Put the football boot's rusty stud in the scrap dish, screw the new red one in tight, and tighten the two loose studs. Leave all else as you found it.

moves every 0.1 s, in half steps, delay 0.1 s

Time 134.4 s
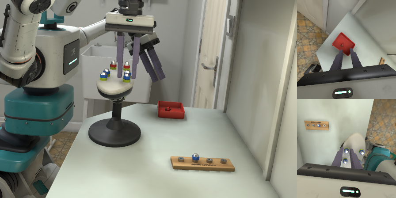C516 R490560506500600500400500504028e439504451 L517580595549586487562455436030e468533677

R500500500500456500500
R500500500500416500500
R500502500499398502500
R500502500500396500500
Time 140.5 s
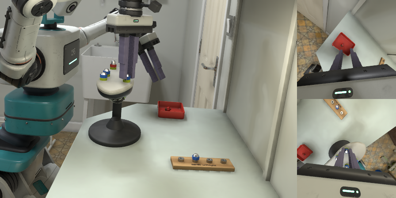C516 R490560506501600500414500449017e440505451 L518580595549586487562455436030e468533677

R498500499500598500500e500500500
R498500499500560500500
R498500499502520501500
hold
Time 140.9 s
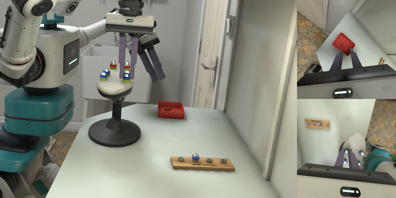C516 R490560506500600500400500503017e440505451 L518580595549586487562455436030e468533677

hold
R500500500500500500511
hold
hold
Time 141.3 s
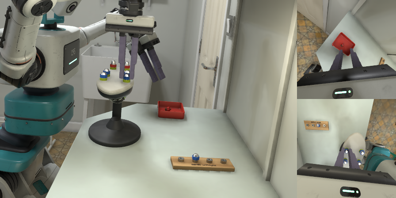C516 R490560506500600500400500504018e440505451 L517580595549586487562455436030e468533677

hold
R500500500500492500500
R500500500500452500500
R500500500500412500500
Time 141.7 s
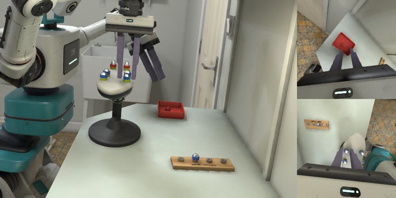C516 R490560506500600500400500497028e440505451 L517580595549586487562455436030e468533677

R500500500500396500500
R500500500500392500500
R500500500500390500500e517520493
R500500500500392500500
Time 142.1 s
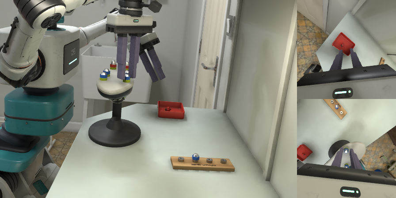C516 R490560506500600500441500419028e446512448 L517580595549586487562455436030e468533677

R499500502500392500500
R500500500500392500500
R500502500500392500500e515518495
R500502500500392500500
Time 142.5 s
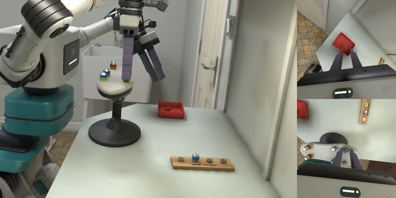C516 R490560506500600500520500402028e450516447 L518580595549586487562455436030e468533677

R500500500500390500500
R500500500500390500500e506506500
R501500498500392500500e500500500
R500498500500392500500e497498500
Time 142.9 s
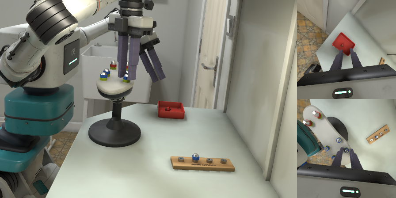C516 R490560506500600500587500450028e452519446 L517580595549586487562455436030e468533677

R500500500500392500500e499498502
R500500500500392500500e497498500
R500500500500392500500e500500500
R500500500500392500500e500500500
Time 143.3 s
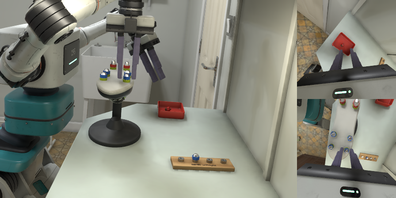C516 R490560506500600500598500520028e452518446 L517580595549586487562455436030e468533677

R500500500500390500500e503502500
R500500500500398500500e499498502
R500500500500438500500
R500500500500480500500
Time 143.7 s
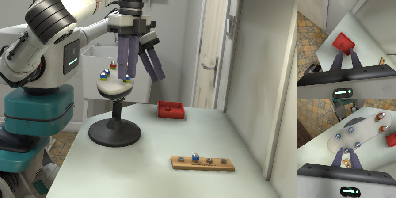C516 R490560506500600500554500584028e451518446 L517580595549586487562455436030e468533677

hold
R500500500499500502472
hold
hold
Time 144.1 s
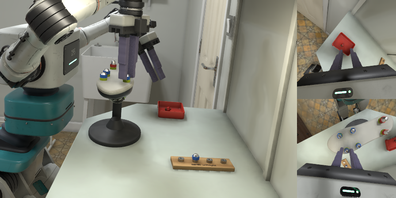C516 R490560506500600500553500585028e452518447 L517580595549586487562455436030e468533676

hold
hold
hold
R498500499500508500500
R498500499500542500500
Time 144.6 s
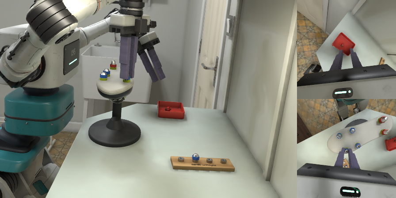C516 R490560506500600500554500584017e452518447 L518580595549586487562455436030e468533676

R498500499500578500500e483482501
R498500499500594500500
R498500499500598500500
R498500499500598500500e483480504
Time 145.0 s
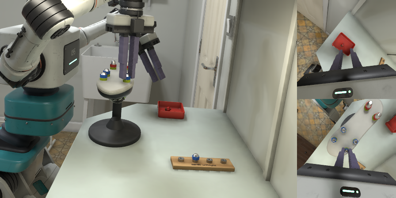C516 R490560506500600500591500541017e449515447 L517580595549586487562455436030e468533676

R498500499498600499500
R498500499498600499500
R498500499500598500500e481478507
R498500499500598500500
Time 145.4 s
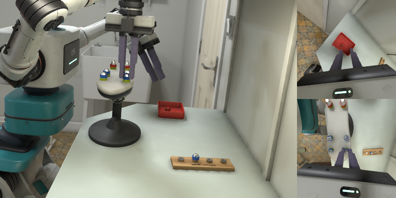C516 R490560506500600500594500467017e445510448 L518580595549586487562455436030e468533677

R498502499500598500500
R498500499499598502500e478476513
R498500499499598502500
R498500499498598499500e491488508
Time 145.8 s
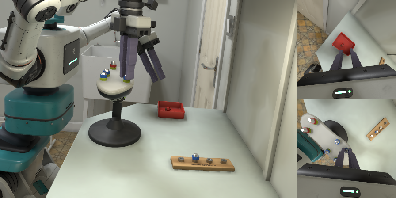C516 R490560506500600501555501416017e442507450 L517580595549586487562455436030e468533677

R500500497498598499500
R500500497500598500500e502500501
R500500497499598502500e507506498
R500500497500596500500
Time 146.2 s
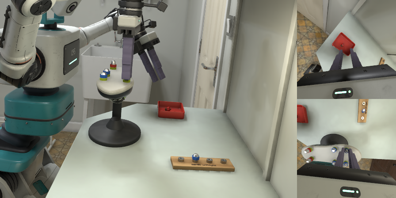C516 R490560506500600500473500404017e440505451 L517580595549586487562455436030e468533677

R500500497500590500500e503502500
R500500497499556502500
R500500497499520502500
hold
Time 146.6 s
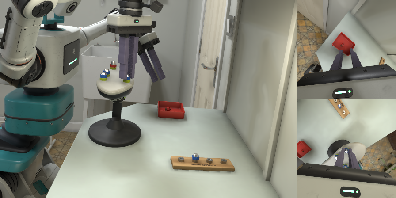C516 R490560506500600500429500429017e441506450 L518580595549586487562455436030e468533677

hold
R500500497500510500500
R500500497500522500500
R500500497500526500500
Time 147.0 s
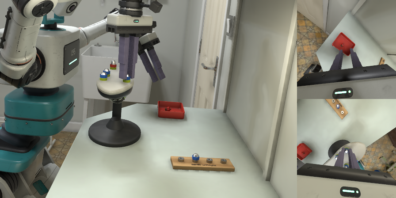C516 R490560506500600500424500435017e440505451 L517580595549586487562455436030e468533676

R500500497500524500500
R500500497498518499500
R500500497497512500500
R500500497499510502500
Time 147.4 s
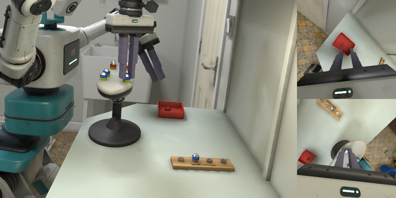C516 R490560506500600500416500446017e439504451 L517580595549586487562455436030e468533677

R500500497500510500500
R500500497500508500500e504506495
R500500497500508500500e507508495
R500500497500510500500e505506497
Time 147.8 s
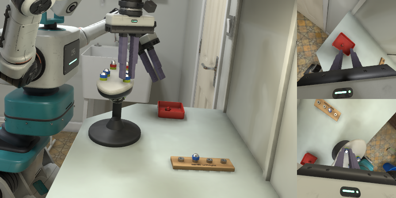C516 R490560506500600500413500452017e440505451 L517580595549586487562455436030e468533677

R500500497498510499500e504504498
R500500500500498500500e499498502
hold
hold
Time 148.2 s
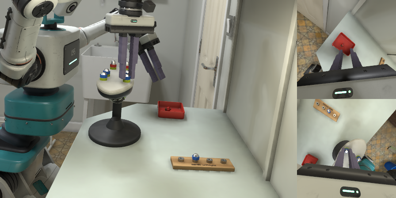C516 R490560506500600501412500453017e440506450 L517580595549586487562455436030e468533676

hold
hold
R500500500500500500511
hold
hold
